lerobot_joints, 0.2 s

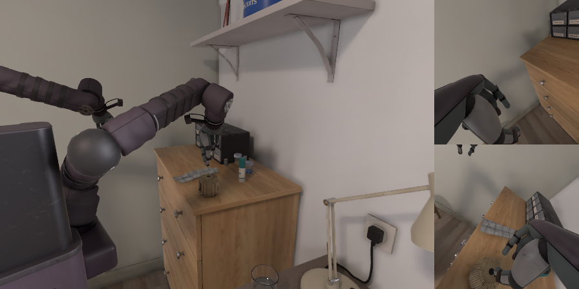R joints 17 -73 -42 109 -33 79 -45, -129 -559 131, 0 0 -100, 91 -41 0, 13, tips 16 21 140, 15 63 141, 7 35 80, -9 32 70, -22 32 63. L joints -53 40 36 101 -66 58 97, 271 -369 151, -6 -12 -99, -91 42 1, 23, tips 15 -15 140, 14 -70 141, 6 -35 80, -9 -32 70, -22 -32 62. Torso joints 496. Camera -785 -61 410, 74 -62 -26, -64 -77 0
{"right_j1.pos": 17.0, "right_j2.pos": -72.7, "right_j3.pos": -42.3, "right_j4.pos": 109.5, "right_j5.pos": -32.9, "right_j6.pos": 79.3, "right_j7.pos": -45.4, "right_grip.pos": 11, "right_thumb_x.pos": 15.5, "right_thumb_y.pos": 21.1, "right_thumb_z.pos": 140.0, "right_index_x.pos": 15.3, "right_index_y.pos": 63.0, "right_index_z.pos": 140.8, "right_middle_x.pos": 6.6, "right_middle_y.pos": 34.8, "right_middle_z.pos": 79.9, "right_ring_x.pos": -8.8, "right_ring_y.pos": 32.0, "right_ring_z.pos": 70.4, "right_little_x.pos": -22.4, "right_little_y.pos": 31.8, "right_little_z.pos": 62.9, "left_j1.pos": -52.6, "left_j2.pos": 40.0, "left_j3.pos": 36.5, "left_j4.pos": 100.9, "left_j5.pos": -65.7, "left_j6.pos": 58.4, "left_j7.pos": 96.7, "left_grip.pos": 20, "left_thumb_x.pos": 14.6, "left_thumb_y.pos": -14.7, "left_thumb_z.pos": 139.7, "left_index_x.pos": 14.4, "left_index_y.pos": -69.7, "left_index_z.pos": 141.1, "left_middle_x.pos": 6.4, "left_middle_y.pos": -35.1, "left_middle_z.pos": 79.6, "left_ring_x.pos": -8.8, "left_ring_y.pos": -32.1, "left_ring_z.pos": 70.2, "left_little_x.pos": -22.4, "left_little_y.pos": -31.7, "left_little_z.pos": 62.4, "t1.pos": 495.8}

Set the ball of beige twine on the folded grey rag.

{"right_j1.pos": 17.3, "right_j2.pos": -73.9, "right_j3.pos": -41.9, "right_j4.pos": 109.8, "right_j5.pos": -33.7, "right_j6.pos": 80.3, "right_j7.pos": -44.7, "right_grip.pos": 11, "right_thumb_x.pos": 15.7, "right_thumb_y.pos": 21.1, "right_thumb_z.pos": 140.0, "right_index_x.pos": 15.2, "right_index_y.pos": 63.3, "right_index_z.pos": 140.2, "right_middle_x.pos": 6.5, "right_middle_y.pos": 34.7, "right_middle_z.pos": 79.7, "right_ring_x.pos": -8.9, "right_ring_y.pos": 32.0, "right_ring_z.pos": 69.8, "right_little_x.pos": -22.4, "right_little_y.pos": 31.8, "right_little_z.pos": 63.0, "left_j1.pos": -52.6, "left_j2.pos": 40.0, "left_j3.pos": 36.4, "left_j4.pos": 101.0, "left_j5.pos": -65.8, "left_j6.pos": 58.4, "left_j7.pos": 96.8, "left_grip.pos": 20, "left_thumb_x.pos": 14.9, "left_thumb_y.pos": -14.4, "left_thumb_z.pos": 139.7, "left_index_x.pos": 14.4, "left_index_y.pos": -69.7, "left_index_z.pos": 141.1, "left_middle_x.pos": 6.4, "left_middle_y.pos": -35.1, "left_middle_z.pos": 79.7, "left_ring_x.pos": -8.8, "left_ring_y.pos": -32.0, "left_ring_z.pos": 70.6, "left_little_x.pos": -22.5, "left_little_y.pos": -31.7, "left_little_z.pos": 62.5, "t1.pos": 496.6}
